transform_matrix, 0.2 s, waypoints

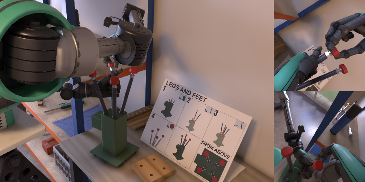R 512 83 389, -15 -15 -98, 8 98 -16, 23, tips 13 28 124, 24 65 124, 5 66 124, -10 40 61, -21 39 56. L 508 19 317, 23 -96 16, -96 -20 19, 0, tips 62 -98 78, 23 -43 56, 5 -44 53, -13 -43 52, -28 -41 58. Base. Camera -284 -741 897, 66 58 -48, 66 -75 1
right matrix: -0.986 0.083 -0.147 0.512 0.104 0.984 -0.146 0.083 0.133 -0.160 -0.978 0.389; gripper: 0.023; thumb: 0.013 0.028 0.124; index: 0.024 0.065 0.124; middle: 0.005 0.066 0.124; ring: -0.010 0.040 0.061; little: -0.021 0.039 0.056
left matrix: 0.148 -0.963 0.226 0.508 0.192 -0.196 -0.961 0.019 0.970 0.185 0.156 0.317; gripper: 0.000; thumb: 0.062 -0.098 0.078; index: 0.023 -0.043 0.056; middle: 0.005 -0.044 0.053; ring: -0.013 -0.043 0.052; little: -0.028 -0.041 0.058
base: 0.000 0.000 0.000

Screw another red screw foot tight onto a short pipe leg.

right matrix: -0.870 0.470 -0.148 0.512 0.489 0.860 -0.145 0.085 0.059 -0.199 -0.978 0.390; gripper: 0.008; thumb: 0.018 0.051 0.115; index: 0.022 0.058 0.122; middle: 0.005 0.057 0.120; ring: -0.010 0.040 0.059; little: -0.021 0.039 0.054
left matrix: 0.152 -0.961 0.232 0.506 0.168 -0.206 -0.964 0.017 0.974 0.185 0.130 0.315; thumb: 0.065 -0.095 0.080; index: 0.023 -0.045 0.056; middle: 0.005 -0.047 0.053; ring: -0.013 -0.045 0.050; little: -0.028 -0.041 0.057
